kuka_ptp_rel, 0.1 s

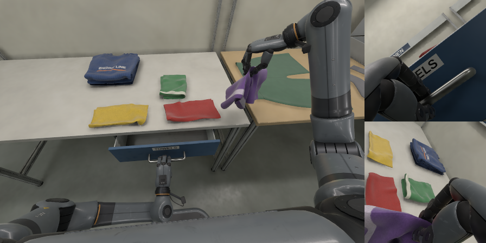R joints 33 47 10 108 80 -99 -20, 567 -292 1077, 7 9 -99, 60 79 11, 1, tips 20 31 123, 24 50 125, 6 48 125, -13 48 121. L joints 20 32 -97 81 -77 -91 132, 403 43 704, 86 -4 -51, -51 2 -86, 0, tips 16 -36 123, 24 -53 126, 6 -52 123, -13 -52 122. Torso joints 618. Base. Head -5 52. Camera 126 -7 1365, 61 -5 -79, -9 -100 0

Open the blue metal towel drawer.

R: GRIP(0.0)
L: PTP_REL {A1 -0.42, A2 0.05, A3 -0.21, A4 0.27, A5 -0.36, A6 -0.43, A7 -0.18}
